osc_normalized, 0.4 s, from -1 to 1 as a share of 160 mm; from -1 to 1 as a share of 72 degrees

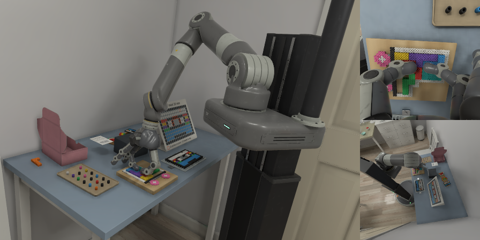R 335 -186 32, 16 13 -98, 58 -81 -1, 12, tips 0 -19 158, 30 111 168, 0 17 160, -30 111 167. Base. Camera 564 683 527, -37 -88 -29, -93 35 13

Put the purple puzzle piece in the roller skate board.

[0.039, 0.007, 0.099, -0.011, -0.006, 0.011, 0.84, 0.000, 0.000, 0.000, 0.000, 0.016, -0.013, 0.000, 0.000, 0.000, 0.000, 0.015, -0.009, 0.000, 0.000, 0.000]
